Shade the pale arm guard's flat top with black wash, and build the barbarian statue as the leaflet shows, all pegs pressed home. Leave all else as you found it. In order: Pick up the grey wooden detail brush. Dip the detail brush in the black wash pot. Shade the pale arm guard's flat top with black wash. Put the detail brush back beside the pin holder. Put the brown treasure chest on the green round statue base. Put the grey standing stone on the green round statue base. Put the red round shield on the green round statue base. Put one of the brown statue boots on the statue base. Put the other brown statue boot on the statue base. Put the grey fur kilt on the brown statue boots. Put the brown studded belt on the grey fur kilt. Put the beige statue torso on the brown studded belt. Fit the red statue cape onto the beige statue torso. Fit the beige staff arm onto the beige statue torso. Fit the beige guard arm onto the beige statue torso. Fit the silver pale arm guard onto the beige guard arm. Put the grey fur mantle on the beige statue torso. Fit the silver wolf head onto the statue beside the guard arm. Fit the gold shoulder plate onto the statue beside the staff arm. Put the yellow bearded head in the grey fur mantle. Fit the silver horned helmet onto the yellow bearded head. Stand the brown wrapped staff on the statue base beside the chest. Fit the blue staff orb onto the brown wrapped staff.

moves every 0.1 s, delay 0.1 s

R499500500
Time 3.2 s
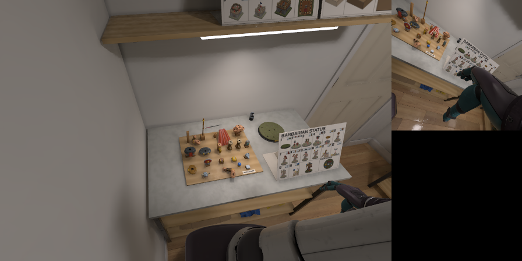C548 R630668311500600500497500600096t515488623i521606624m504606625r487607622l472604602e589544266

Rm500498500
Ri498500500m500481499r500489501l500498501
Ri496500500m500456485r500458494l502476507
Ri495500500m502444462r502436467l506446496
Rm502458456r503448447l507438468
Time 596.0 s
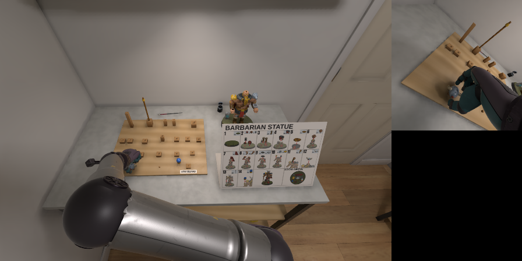C548 R424680357500600500498500600027t515518624i515576625m507544574r490540566l478539560e464570273

Rt500505500i500495500
hold
Ri500495500
Rt500504500i500495500
Ri500495500
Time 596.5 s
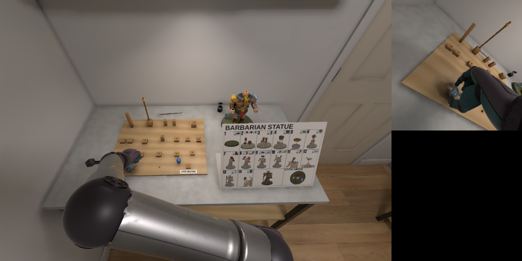C548 R424680357500600500498500600019t516523624i515570625m507544574r490540566l478539560e464570273

Rt500503500i500495500
Rt500504500i500497500
Rt500501500i500500499
Rt500505499i501493498m500500499r500500499l500500499
Rt501511497i502486496m500500497r500500497l501500498
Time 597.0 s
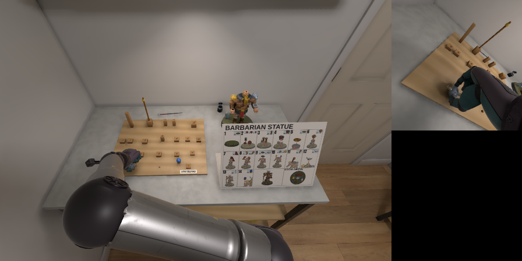C548 R424680357500600500498500600016t516525624i515568625m507544574r490540566l478539560e464570273

Rt501516495i503482495l501501497
Rt501516496m500500497r500500497
R501496499m500500497r500500497l501501497
R501490499m500500497r500500497
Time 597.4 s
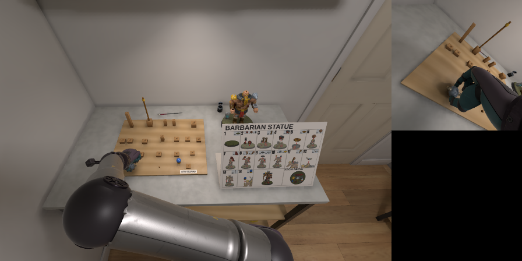C548 R424680357500600500498500600014t515526624i516566625m507544571r490540563l479540557e464570273

R502482500i501484495m500500497r500500497l500500498
R503474500m500500497r500500497l500500498
R509472504
R518475508t502516496m500500497r500501497l500501498
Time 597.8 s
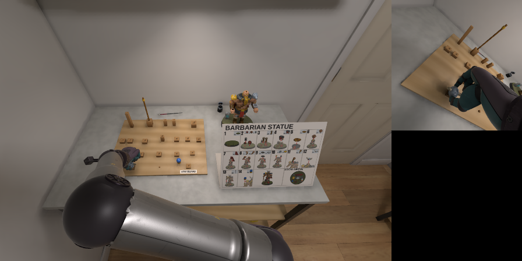C548 R425674357499600500498500600014t515526624i515565625m507544567r490540559l479540554e467565273

R531478515
R542478521m500500497l500501498
R552476526499499500500
R558474529m500501498r499501499l500501499
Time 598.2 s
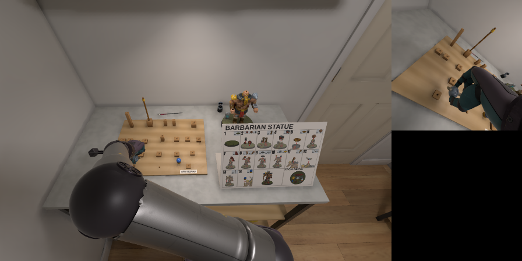C548 R435666363500600500498500600014t515526624i515565625m507544564r490541557l478541552e474557277

R560474530
R561474530
R561474530r500502499
R561473530
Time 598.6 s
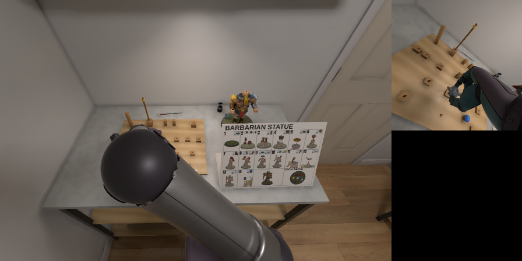C548 R454658373500600499497501600014t515526624i515565625m507545562r490542556l478542551e487548285

R561473531
R561473530500499499500
R561473530
R561473530
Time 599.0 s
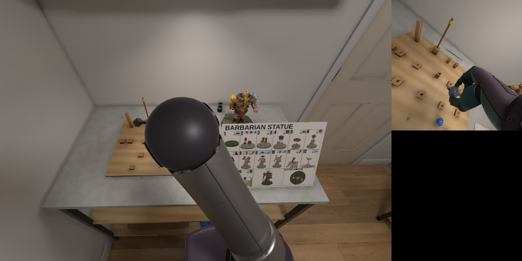C548 R477648385500600499497501600014t515526624i515565625m507545562r490543555l478542551e502541292

R561473530
R561473531
R561473531501499501500
R561473530
